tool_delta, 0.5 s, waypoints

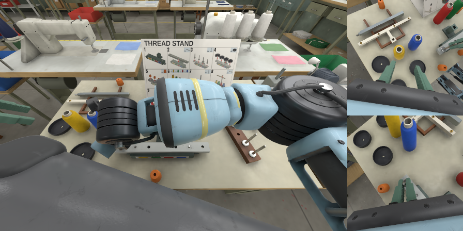R -190 354 163, -45 87 23, 46 0 89, 7. L -432 267 204, 34 87 36, 71 1 -70, 50. Base. Head 17 53. Camera 1220, 0 80 60, 100 0 0

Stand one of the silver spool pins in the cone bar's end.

R500500501500499500521 L500500500 B500500500
